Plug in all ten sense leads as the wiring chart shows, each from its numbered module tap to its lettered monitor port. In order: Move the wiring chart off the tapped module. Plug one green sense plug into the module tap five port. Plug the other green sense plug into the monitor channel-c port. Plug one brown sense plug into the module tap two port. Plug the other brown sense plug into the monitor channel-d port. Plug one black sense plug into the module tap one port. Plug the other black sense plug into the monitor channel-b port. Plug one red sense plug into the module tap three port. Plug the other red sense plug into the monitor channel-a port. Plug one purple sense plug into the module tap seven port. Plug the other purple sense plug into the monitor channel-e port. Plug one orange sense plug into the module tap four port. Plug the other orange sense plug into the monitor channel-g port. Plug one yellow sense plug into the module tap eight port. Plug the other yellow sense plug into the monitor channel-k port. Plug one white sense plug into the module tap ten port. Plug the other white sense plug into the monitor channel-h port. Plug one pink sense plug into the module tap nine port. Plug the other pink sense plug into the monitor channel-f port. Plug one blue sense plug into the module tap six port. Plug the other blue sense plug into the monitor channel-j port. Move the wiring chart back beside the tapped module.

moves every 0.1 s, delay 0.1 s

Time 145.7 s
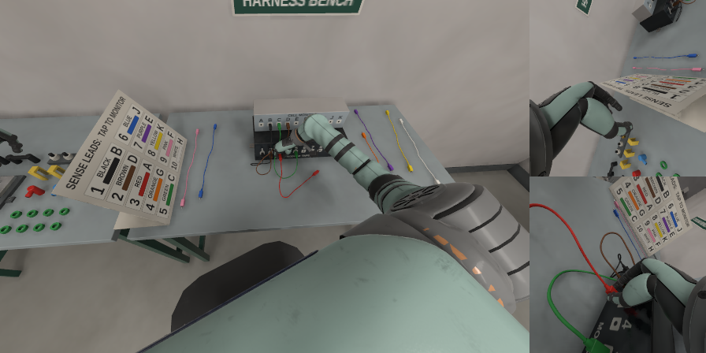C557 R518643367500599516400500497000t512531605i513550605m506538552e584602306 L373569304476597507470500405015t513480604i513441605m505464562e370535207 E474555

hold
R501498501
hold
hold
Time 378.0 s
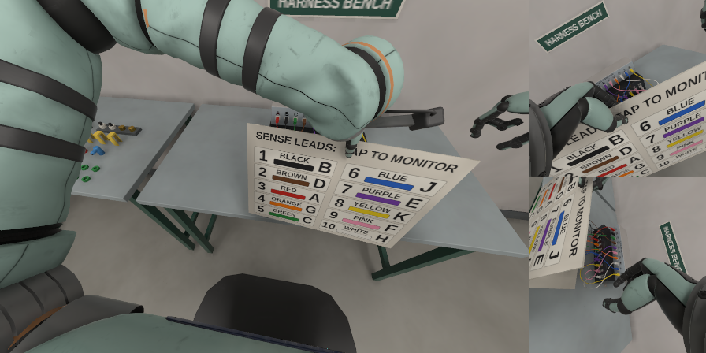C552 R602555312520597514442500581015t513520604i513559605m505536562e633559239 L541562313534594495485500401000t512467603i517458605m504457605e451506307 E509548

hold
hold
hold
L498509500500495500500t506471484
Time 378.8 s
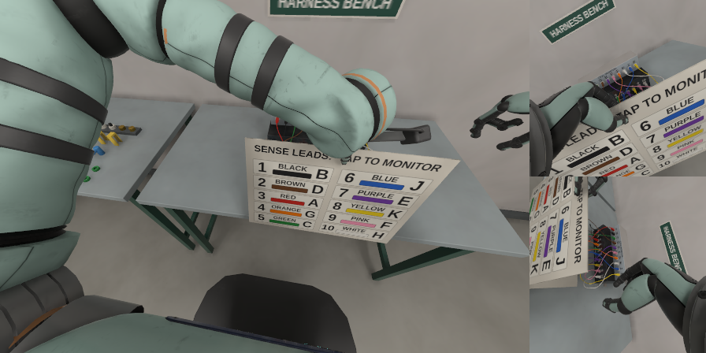C552 R602555312520597514442500581015t513520604i513559605m505536562e633559239 L541573314534594499497500400000t513468604i517458605m504458604e456509308 E509548

L500513514
L501509520
L502505523
L502504522
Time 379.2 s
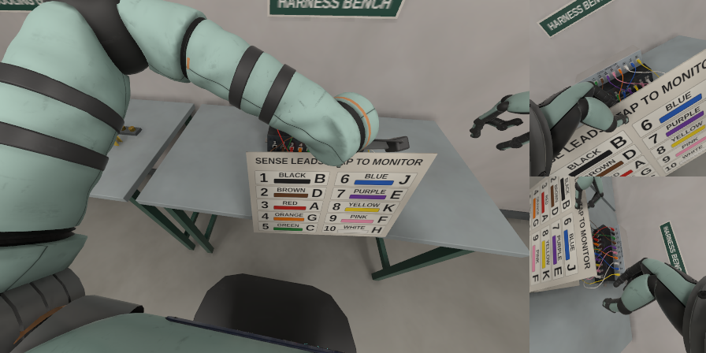C552 R602555312520597514442500581015t513520604i513559605m505536562e633559239 L542578322534594499497500400000t513467604i517458605m504458604e456515311 E509548

L502504519
L502504517
L501504516
L500502510
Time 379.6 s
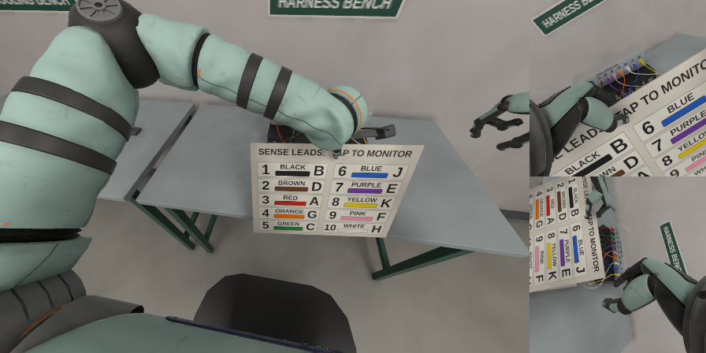C552 R602555312520597514442500581015t513520604i513559605m505536562e633559239 L543580331534594498497499400000t514468604i517457605m504459604e455519313 E509548

hold
hold
hold
L500498506502501500500
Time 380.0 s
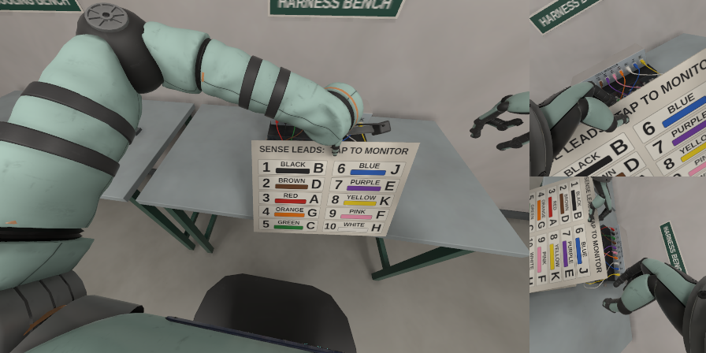C552 R602555312520597514442500581015t513520604i513559605m505536562e633559239 L543581332534594498497498400000t514468604i517457605m504459604e455520313 E509548

L502498514502502500500
L502499517502502500500
L502500516502502500500
L502500514502502499500t502471484i499519490m500507496
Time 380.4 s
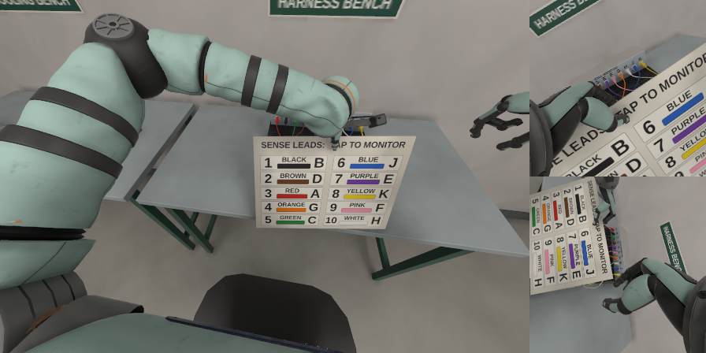C552 R602555312520597514442500581015t513520604i513559605m505536562e633559239 L545581340534594496493499400000t515468604i517457605m504459604e455523314 E509548

L501500512
L500500507502501500500
L500499503
hold
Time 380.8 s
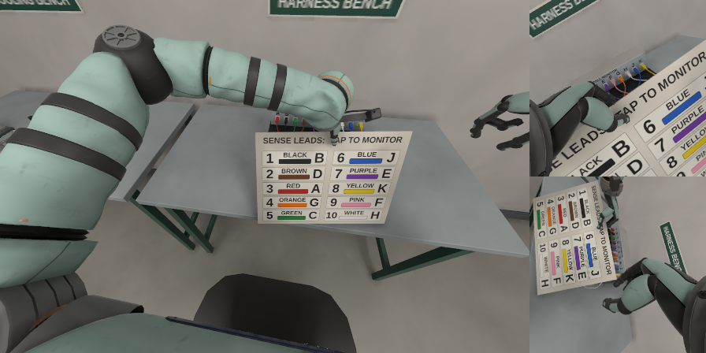C552 R602555312520597514442500581015t513520604i513559605m505536562e633559239 L546581343534594495491498400000t515468604i517457605m502460604e455525315 E509548

hold
Lt500477489i499515493m502505497
Lt500492497i500505498m501502499
Lt500501500i500499500m500499500
Lt500501500m499499500
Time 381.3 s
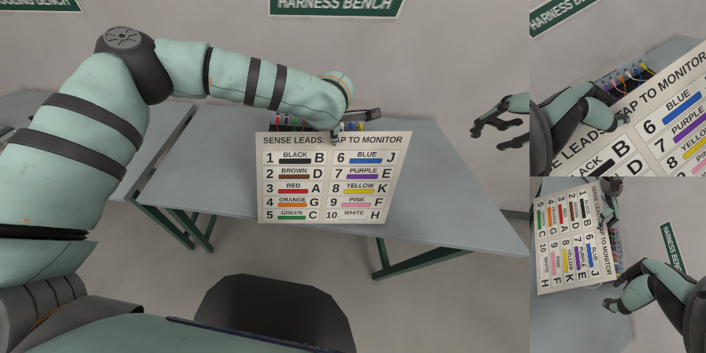C552 R602555312520597514442500581015t513520604i513559605m505536562e633559239 L545581343534594496492499400000t515469604i518455605m503459604e455525315 E509548

Lt500501500i500499500m499498500
Lt500502500i500499500m499498500
Lt499505500i500494500m499493500
L499496499t498512500i500487499m500486500
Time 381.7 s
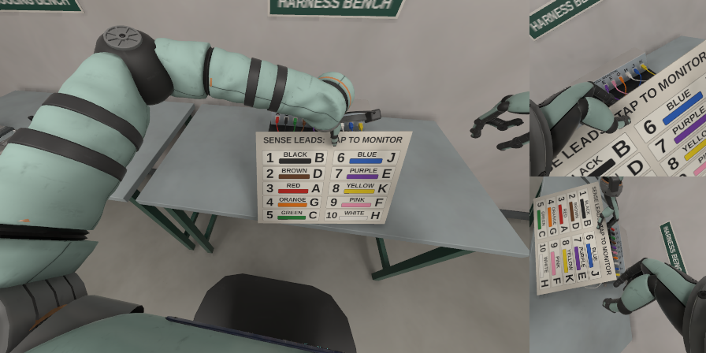C552 R602555312520597514442500581015t513520604i513559605m505536562e633559239 L545581343534594497492500400008t515473604i517451605m501454604e455525315 E509548

L498484499t498516500i500480498m500484500
L498471499i500484500m501484501
L499463498t499507500i500492500m502488501
L499460498i500498501m502493501
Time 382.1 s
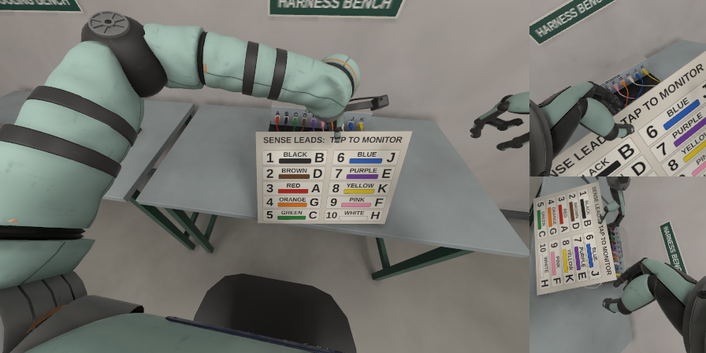C552 R602555312520597514442500581015t513520604i513559605m505536562e633559239 L546569343534594497492500400039t513487604i517434605m503436605e454520313 E509548

L499464499
L498471499
L498483499
hold
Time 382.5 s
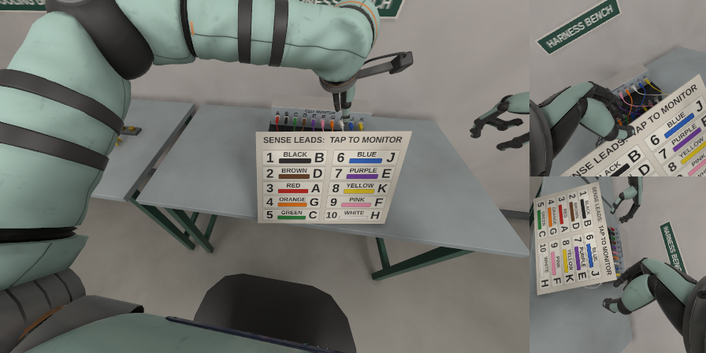C552 R602555312520597514442500581015t513520604i513559605m505536562e633559239 L545559343534594497492500400040t513487604i517434605m503435605e454514311 E509548

hold
hold
hold
hold
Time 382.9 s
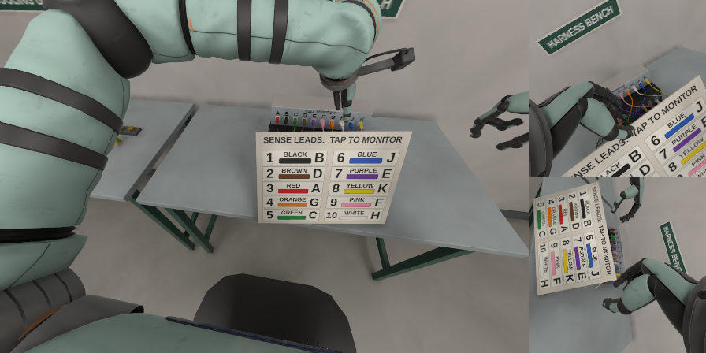C552 R602555312520597514442500581015t513520604i513559605m505536562e633559239 L545559343534594497492500400040t513487604i517434605m503434605e454514311 E509548

L499498499
hold
hold
hold
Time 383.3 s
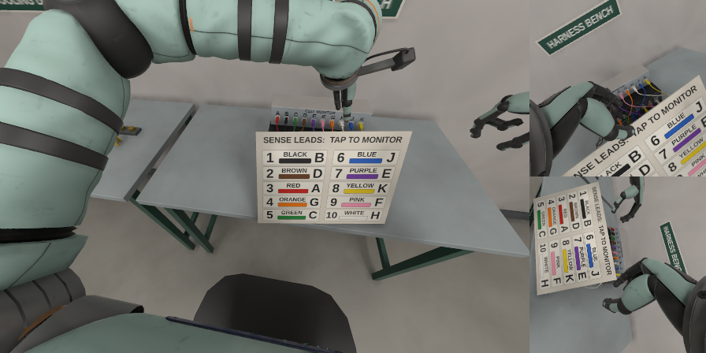C552 R602555312520597514442500581015t513520604i513559605m505536562e633559239 L546559343534594497492500400040t513487604i517434605m503434605e454514311 E509548

done
